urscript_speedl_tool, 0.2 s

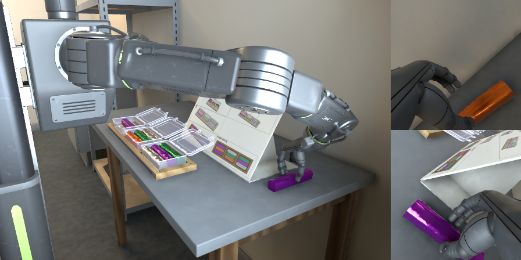R 252 360 703, 0 100 0, -50 0 87, 32, tips 13 16 105, 20 61 106, 5 62 106, -8 33 56, -18 33 50. L 126 321 1298, 0 100 0, -89 0 -46, 48, tips 13 -9 105, 20 -69 105, 5 -69 105, -8 -34 56, -18 -33 50. Base. Camera 391, 0 32 95, 100 1 0

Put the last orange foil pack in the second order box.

speedl(in_tool([0.000, 0.000, 0.000, 0.00, 0.00, 0.00]), a=5) # right
rq_move(181) # right
set_thumb([0.000, 0.014, 0.000]) # right
set_index([0.000, -0.022, 0.000]) # right
set_middle([0.000, -0.022, 0.000]) # right
set_ring([0.000, 0.000, 0.000]) # right
set_little([0.000, 0.000, 0.000]) # right
speedl(in_tool([-0.005, 0.000, 0.106, 0.00, 0.00, 0.00]), a=5) # left
rq_move(127) # left
set_thumb([0.000, -0.013, 0.000]) # left
set_index([0.000, 0.018, 0.000]) # left
set_middle([0.000, 0.018, 0.000]) # left
set_ring([0.000, 0.000, 0.000]) # left
set_little([0.000, 0.000, 0.000]) # left
set_base([0.000, 0.000, 0.00])
